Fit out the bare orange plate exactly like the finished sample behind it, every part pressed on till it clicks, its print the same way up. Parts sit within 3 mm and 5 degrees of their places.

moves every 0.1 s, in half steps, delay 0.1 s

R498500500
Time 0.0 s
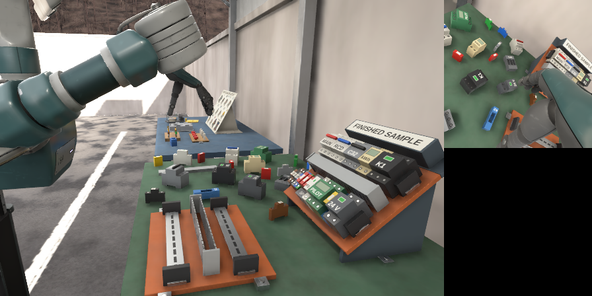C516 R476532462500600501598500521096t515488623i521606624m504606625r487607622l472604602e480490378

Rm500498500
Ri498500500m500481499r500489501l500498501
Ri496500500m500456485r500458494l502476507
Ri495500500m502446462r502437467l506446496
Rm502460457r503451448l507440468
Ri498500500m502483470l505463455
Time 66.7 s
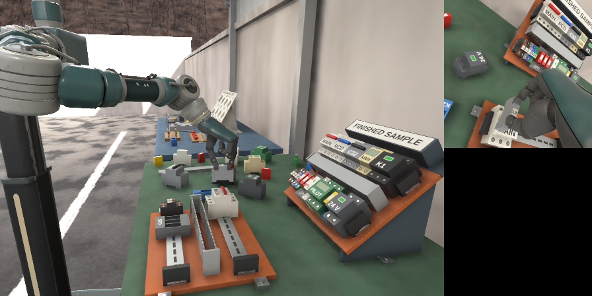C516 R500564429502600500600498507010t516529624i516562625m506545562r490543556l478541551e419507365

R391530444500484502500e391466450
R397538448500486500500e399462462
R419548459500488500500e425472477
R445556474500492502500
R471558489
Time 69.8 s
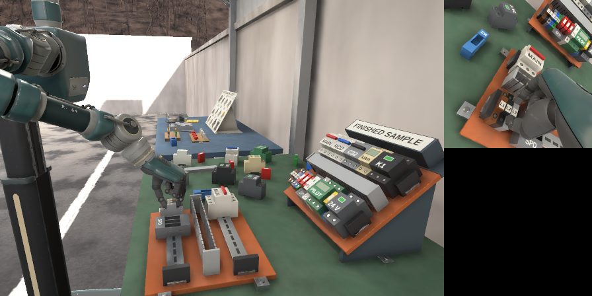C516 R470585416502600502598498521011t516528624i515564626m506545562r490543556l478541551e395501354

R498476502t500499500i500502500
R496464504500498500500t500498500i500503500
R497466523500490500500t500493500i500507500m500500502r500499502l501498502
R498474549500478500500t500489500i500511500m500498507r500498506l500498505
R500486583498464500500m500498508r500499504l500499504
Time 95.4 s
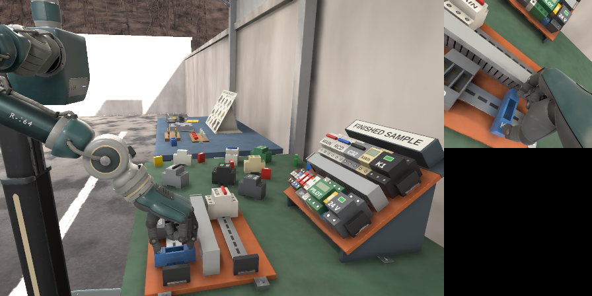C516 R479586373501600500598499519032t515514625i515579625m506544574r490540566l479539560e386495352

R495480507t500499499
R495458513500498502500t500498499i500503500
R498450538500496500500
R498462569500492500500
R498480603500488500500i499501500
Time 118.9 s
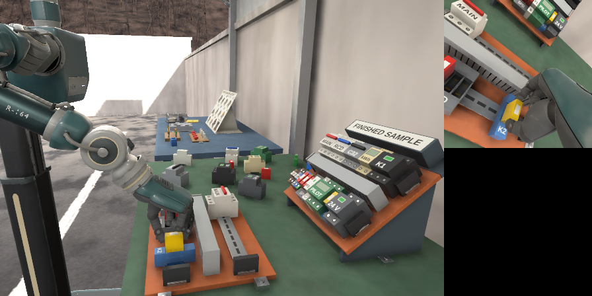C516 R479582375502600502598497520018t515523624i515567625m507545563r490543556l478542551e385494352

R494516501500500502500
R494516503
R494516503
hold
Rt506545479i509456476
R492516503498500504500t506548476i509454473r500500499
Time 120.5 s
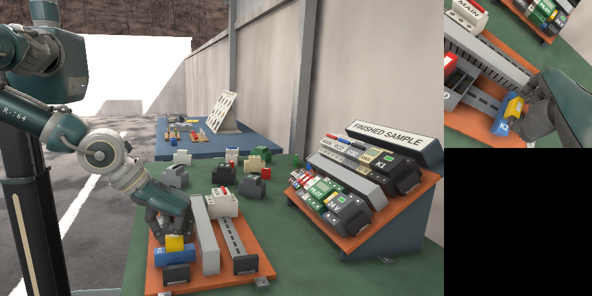C516 R478583374502600502598497520015t514529623i514572624m507545563r490543556l478542550e385494352

hold
hold
R498502504t503524492i505471492
R498500502t500500499i500499500
R496500502t500499500i499501500
R495498505t499500499i498502499
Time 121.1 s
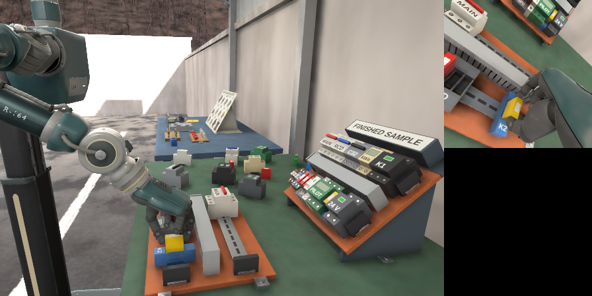C516 R478583374502600502598498520018t515526623i516573625m507545563r490543556l478542550e385493352

R496496504t499500500i500502500
R498492502t500499500i500502500
R496478500500504500500t500487501i500509501m500499504r500498504l500499503
R490462497500512500500t501482501i500514501m500499506r500499504
R478462486500530500500t500480501i500517500m500500507r500498507l501498506
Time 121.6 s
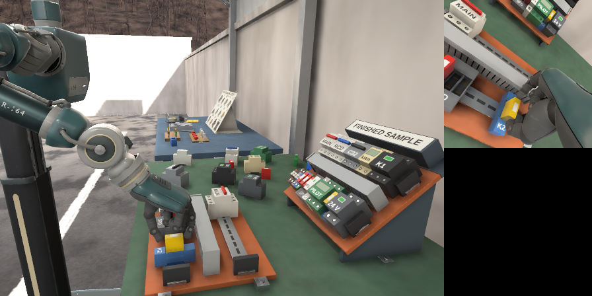C516 R478580374502600502598498518029t514519624i514581625m507544565r490542558l478541552e384492352

R467474474500546500500t500486501i500512500m500500506r500500504l500499503e468474498
R458484465500560500500t500493500i500505500m500500505r500501503e464484498
R453488459500572502500i500499500r500500502l500500502e466486500
R450488453500580502500m500500502r500500502
R443490446498590502500i500498500
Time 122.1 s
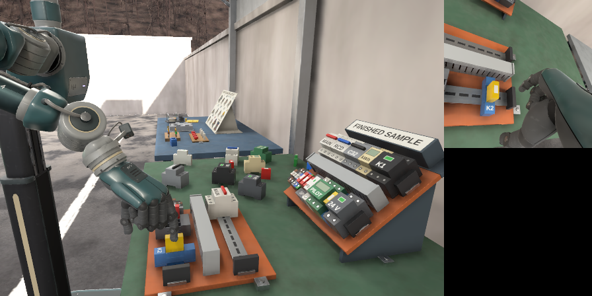C516 R468575365501600502595499469052t515502624i515594626m507544573r490541564l478540557e375486352

R441488443498596500500r500499501l501500502
R439490443498596500500r500499501
R442490448500588502500
R455492461500568502500
R471494475500546502500
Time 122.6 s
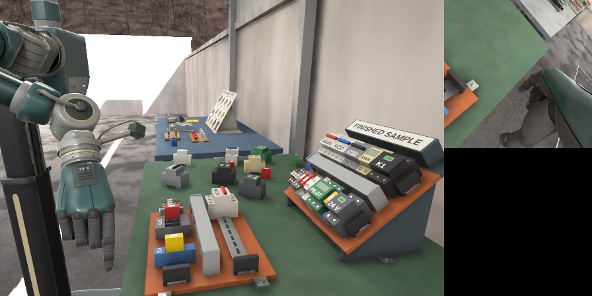C516 R454572350502600501543500410052t515502624i514593626m507544574r490541566l479539559e371484352

R487498489500522502500
hold
hold
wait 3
R498500500
hold
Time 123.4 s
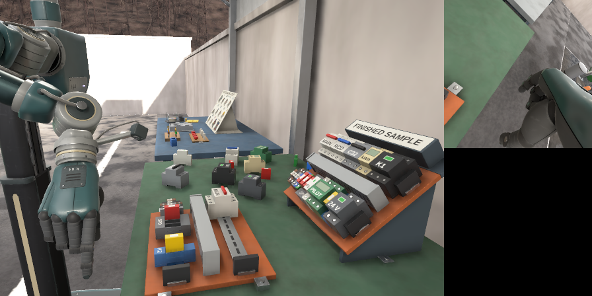C516 R451572348501600501530500405052t515502624i514593626m507544574r490541566l479539559e372484352

hold
hold
B500500501
B501500508
B503501519
B506503532
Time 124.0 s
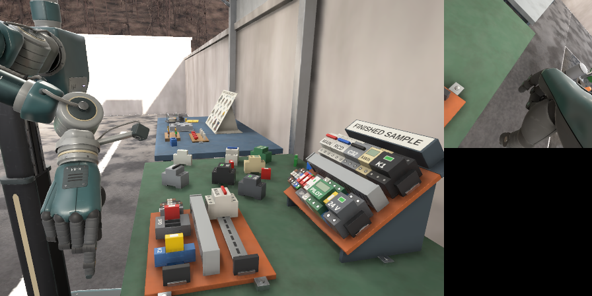C516 R453572348501600501531500405052t515502624i514593626m507544574r490541566l479539559e372484352

B508504544
B510505554
B511505563
B512506570
B512507575
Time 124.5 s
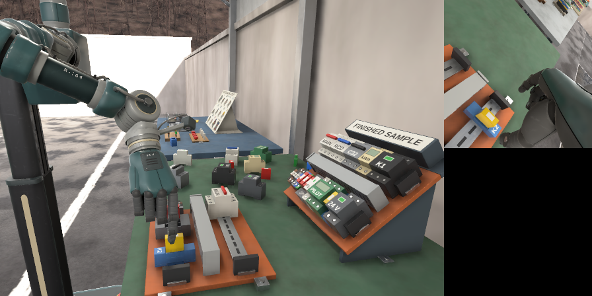C516 R479572371501600501548500413052t515502624i514593626m507544574r490541566l479539559e397484359

B513507578
B513507580
R498498502 B513507581
B513507578
B513507574
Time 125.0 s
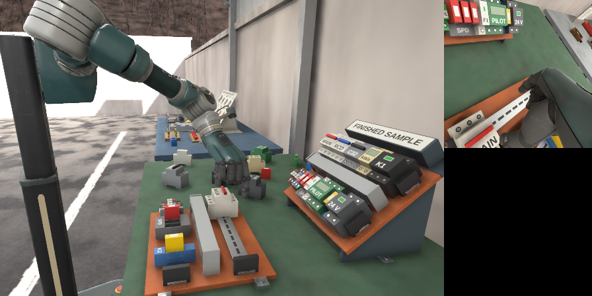C516 R511572415500600501571501430052t515502624i514592626m507544574r490541566l479539559e435484379

B512506567
B510506560
B508504551
B506503541
B505502529
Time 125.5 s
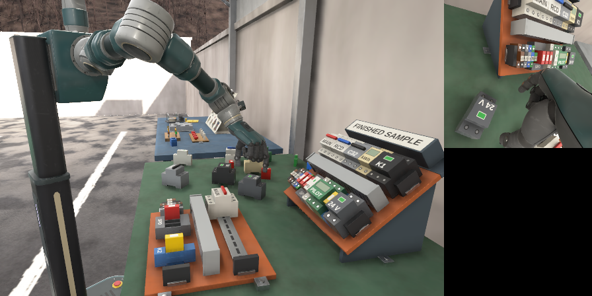C516 R526572455500600501585500448052t515502624i514592626m507544574r490541566l479539559e461484404

B503502516
hold
hold
hold
hold
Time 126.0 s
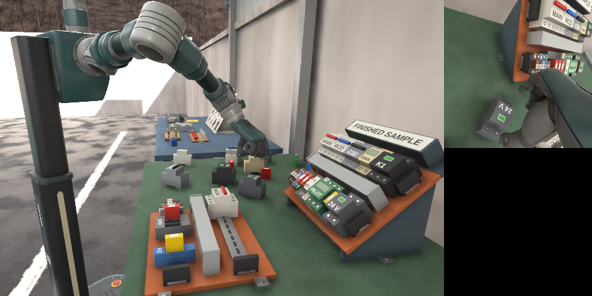C516 R527572462500600501587500451052t515502624i514592626m507544574r490541566l479539559e466484411

hold
R498518500t500503500
R496536500t500506500i500494500
R496548498500502500500t500506500i500491500
R498548498t500506500i500497500
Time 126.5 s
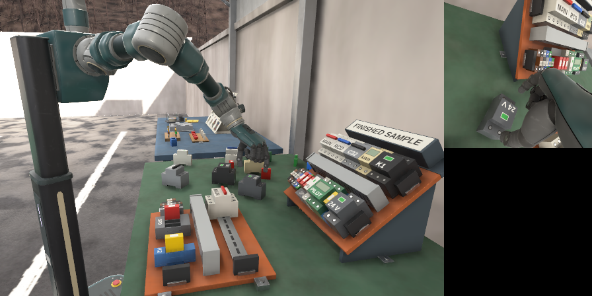C516 R527577462500600501587501451046t515505624i515589626m507544574r490541566l479539559e467485412

R498544500i500497500
R498536500500500498500t501512500i501489500m500500499l500500499
R496518500t500501500i500499500m499500500l500499500
Rt500508499i501493499
Rt500495500i500504500m500500501l500500501
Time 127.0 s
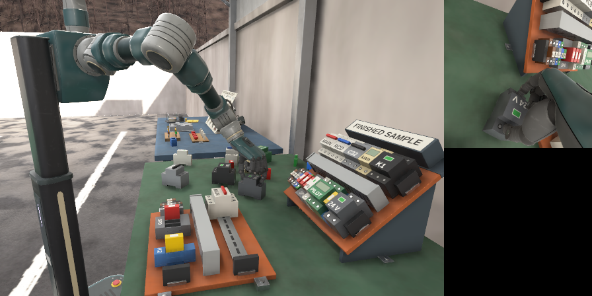C516 R527586462500600501587500451033t515514624i515581626m506544574r490540566l479539559e471489415

R498498498
hold
Rt500501500i500500499
Rt500508500i500494500
Rt500512500i500488500
Rt500503500i500497500
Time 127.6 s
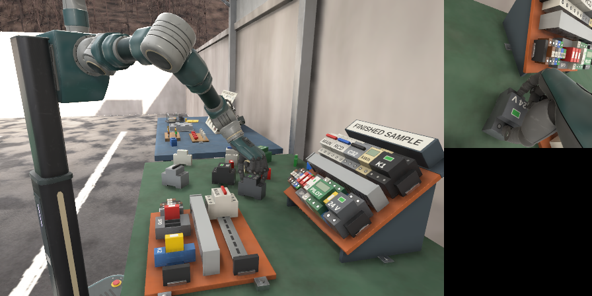C516 R527586462501600501587500450034t515513624i515581625m506544574r490540566l478539560e471488415

Rt500508499i501492499m500500498r500500498l501500498
Rt501514497i502486497m500500497r500500497
Rt501517497i502484497m500500497l501500497
R498482502t501518497i502483497m500500497r500500497
R498458502m500500497r500500497l501500497
R493432495500506500500m500500497
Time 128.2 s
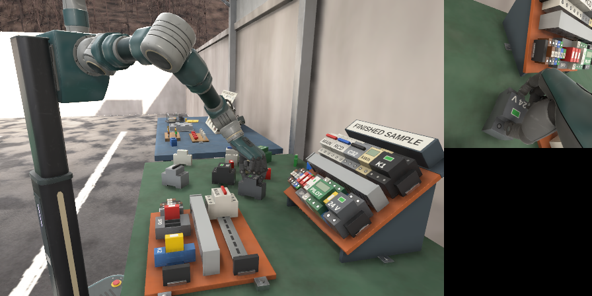C516 R527585462500600501587500450024t515520624i516575625m506544571r490540562l479539557e471488414

R488416483500512500500m500500497r500500497l500500498
R475422457500532500500m500500497l500500498
R459442422500556500500
R448458397500574500500m500500497r500501498l500501498e452470467
R440460384500582500500e446472468
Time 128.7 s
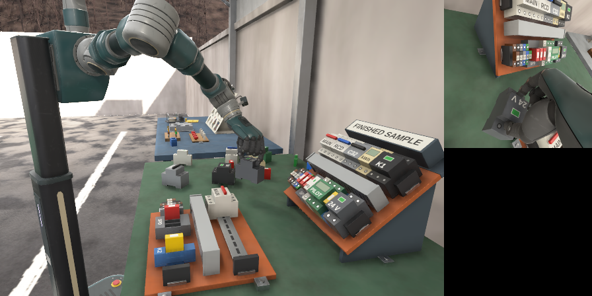C516 R523568453501600501573500432024t515520624i516575626m506544566r490540559l479539553e462480408

R440464386500580500500
R445470396500574502500m500501498r500501499l500501499
R448480399500574502500
R445490394498578502500
R442498386498584500500t502517496r499501499l500501499e462488484
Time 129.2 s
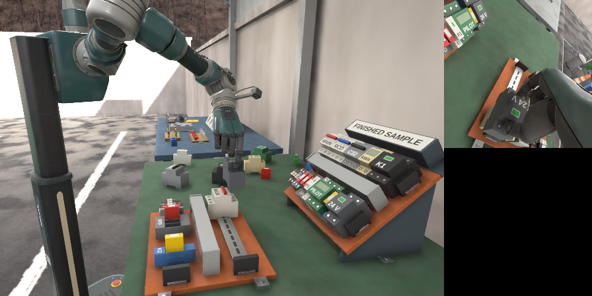C516 R509560424501600502513502401025t515520624i516575626m506545563r490542557l478541551e449473401

R439502378500586500500e462496484
R437506376500588500500e466500486
R435510377498588502500e475504489
R437512378498588502500
R439512378500588500500
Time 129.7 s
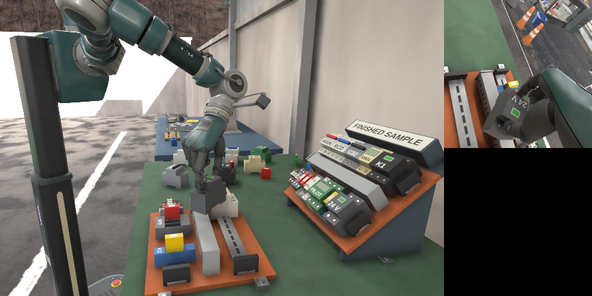C516 R493562392501600501439502421024t516521624i516575626m506545562r490542556l478542551e439471397

R445514390500580500500
R451520407498568500500
R467530439498546500500
R485540472498524500500
R495534495
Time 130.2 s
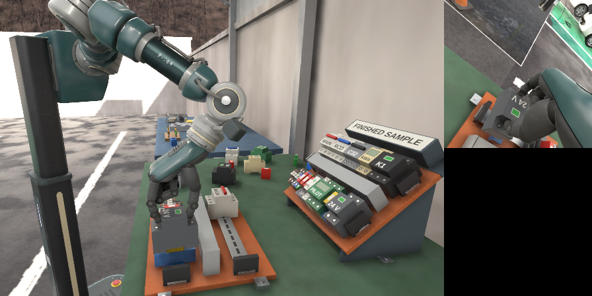C516 R480568365501600501403501475024t516521624i516575626m506545562r490542556l478542551e437476395

hold
R498500502
hold
hold
R501500510500500502500e506512501
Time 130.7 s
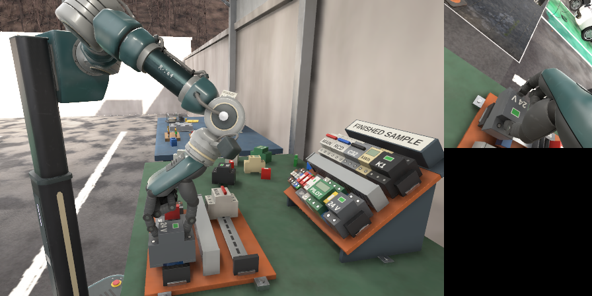C516 R480572364501600501402501478024t516521624i516575626m506545562r490542556l478542551e440479396

R504504518502498504500
R504504520
hold
hold
hold
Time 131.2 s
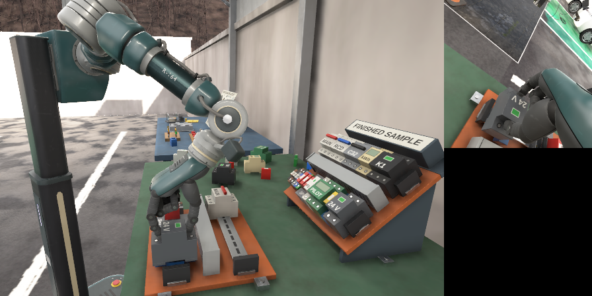C516 R481574366499600502403500477024t516521624i516575626m506545562r490542556l478542551e440480396

hold
hold
R500500504
R501504506
R501506506
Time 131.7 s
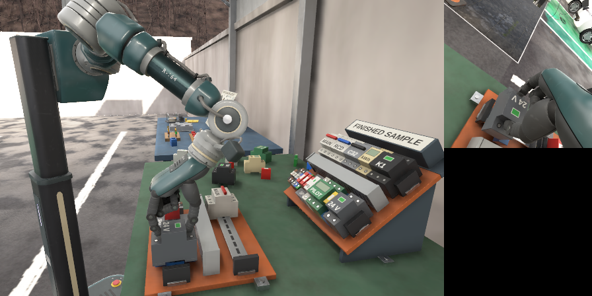C516 R481574366499600502403500477024t516521624i516575626m506545562r490542556l478542551e440480396

R498506504
R498506504
R498506504
hold
hold
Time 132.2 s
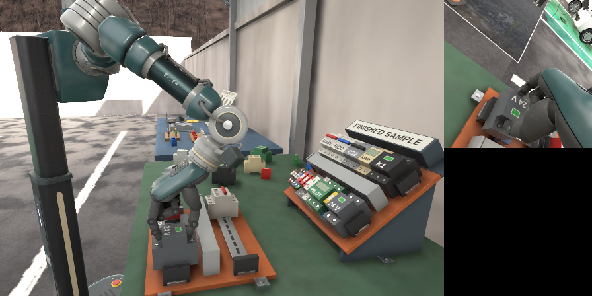C516 R481576367499600502403500477024t516521624i516575626m506545562r490542556l478542551e441481396

hold
hold
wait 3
R498512504
R498524504498500500500
R500530504
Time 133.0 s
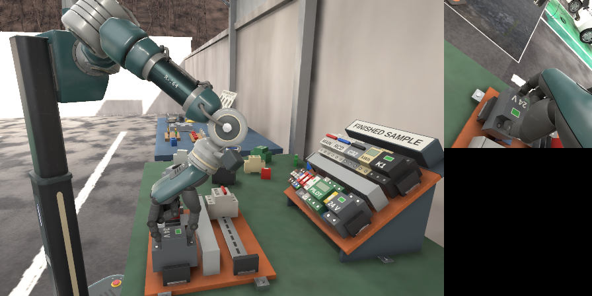C516 R481578367500600502403500477024t516521624i516575626m506545562r490542556l478542551e442481396

R500526504
R501524506
R501522506500500498500
R501526508t502516497r500501500
R503532508502498500500t500516497
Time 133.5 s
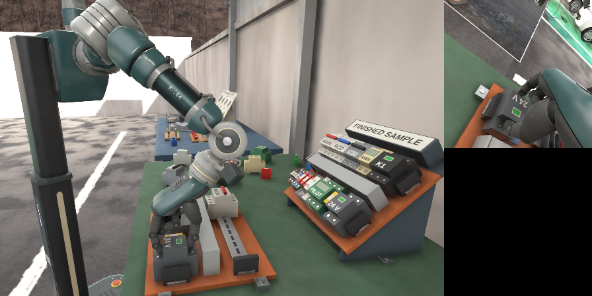C516 R481583367500600500403500478024t516520624i516575625m506545562r490542556l478542551e445485397

R505532507
hold
R503522506
R503512506
R500502504502500500500
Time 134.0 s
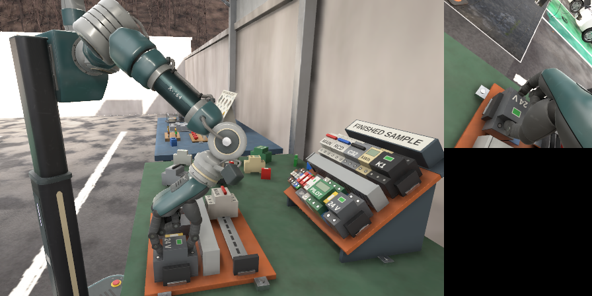C516 R481584367500600500403500477024t516520624i516575625m506545562r490543556l478542551e446485398

R498492504
hold
R496494504
hold
R498494504
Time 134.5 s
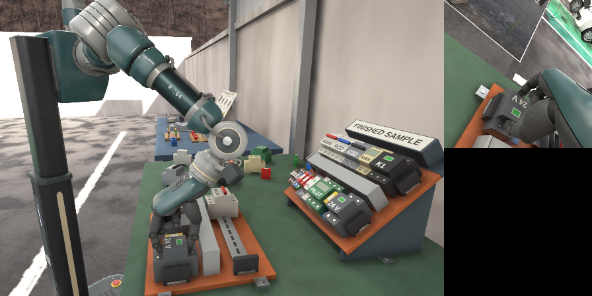C516 R481583367500600501403500477025t515521624i516575626m506545562r490543556l478542551e444484397

R498496504t501513498i501487498
R498496504t500504499i500495499
R498494504t500499500i500501500
Rt500499500i500501500
R498490504t500498500i500502500
R501474508t500498500i500502500
R504458514500494500500t500494500i500505500m500499502r500499501l500499501
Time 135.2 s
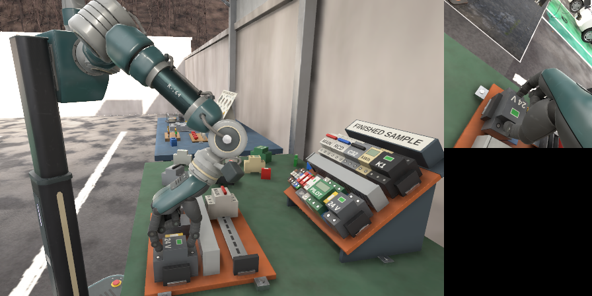C516 R481582367500600501403500477028t516518624i516577626m506545562r490543556l478542551e444483397

R513458539500478500500t500489500i500510500m500499506r500500503e488480497
R522468568500462500500t500485500i500514500r500499505l501498505
R534480599500446500500i500509500m500500506r500497505l501499504
R542488618500434500500m500500506r500498505l501499506
R545494630500430500500r500499505e525496511
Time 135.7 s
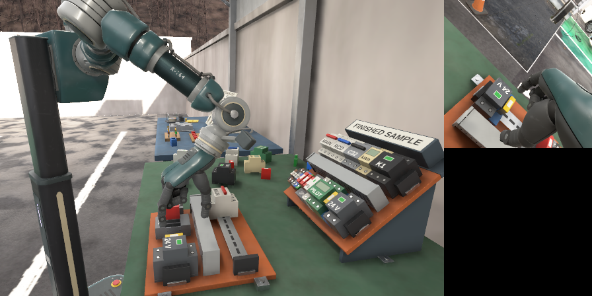C516 R485573379500600501412500453049t515503625i515592626m506544569r490541561l478540555e441477397

R545496630500432500500m500500503l501499503e536508514
R545496630502434500500e542514517
R545498628502436500500l500500501e551518522
R545498628500440500500e555522526
R545498628500442500500e560530529
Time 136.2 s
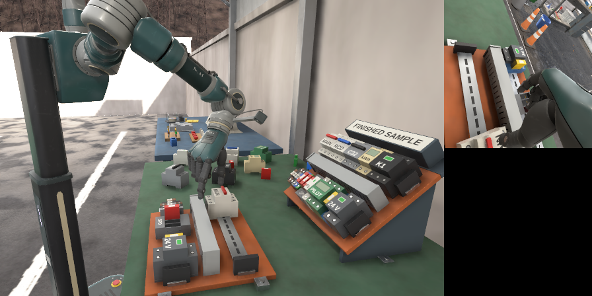C516 R497572413500600501455501411052t515501624i515592626m506544574r490540566l479539559e450478400

R543500630500444500500
R545502628502446498500
R543506628502450500500
R543506628500452500500
R543506628500454498500
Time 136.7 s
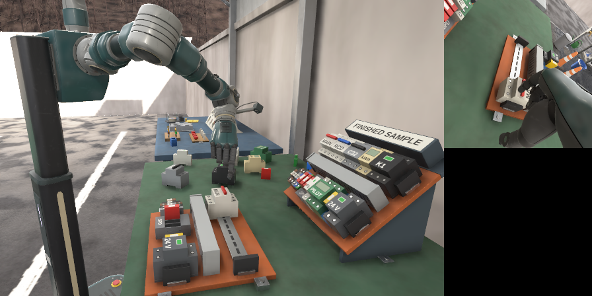C516 R509572446500600501504501400052t515501624i515592626m506544574r490540566l478539559e467486411

R543506626502458498500
R543506624502460500500
R543506626500462500500
R543506626500464498500
R543506626502466498500e542530586
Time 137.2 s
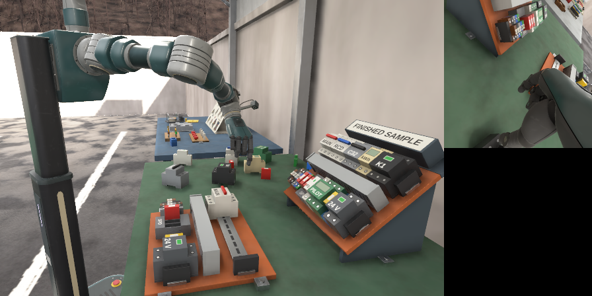C516 R521574480499600500541501409052t515501624i515592626m506544574r490540566l478539559e483498430

R543504626502470498500e539522594
R543504626502472498500
R543506626500474500500
R543504624500476500500
R543504626502478498500
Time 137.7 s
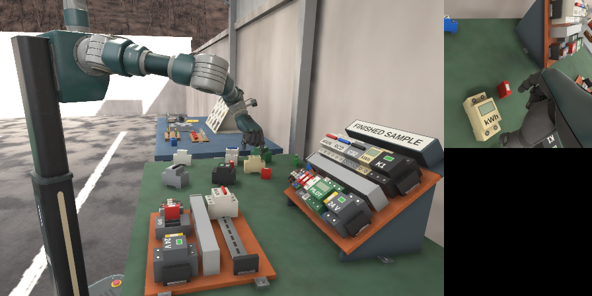C516 R533575513499600500564501423052t515501624i515592626m506544574r490540566l478539559e492506456

R543506624502482498500
R540508620502486498500e498512621
R537508612502488498500e490508620
R528506587502490498500e485510596
R519504558500494498500e484506572
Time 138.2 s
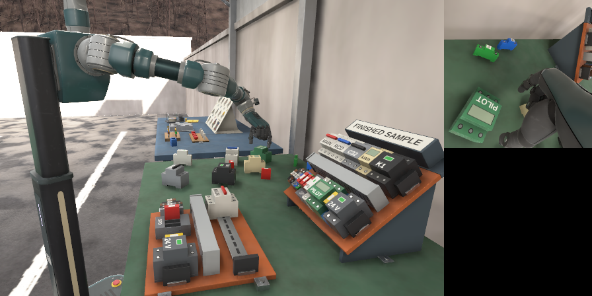C516 R544577545499600501576501434052t515501624i515592626m506544574r490540566l478539559e493510486

R509502525
hold
hold
hold
R496500500
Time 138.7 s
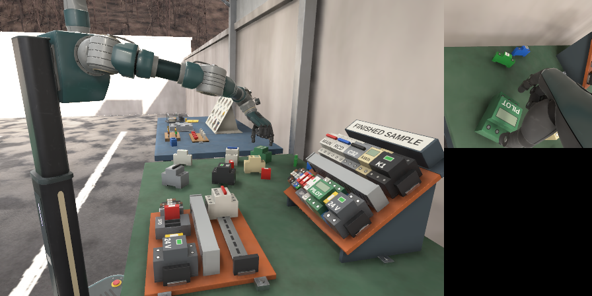C516 R547578553500600500577500436052t515501624i515592626m506544574r490540566l478539559e491510495

hold
R496510500502500500500t500506500i500496500
R496526496t500511500i500491500
R496536496502500500500t500512500i500490500
R496532498t499511500i499490500
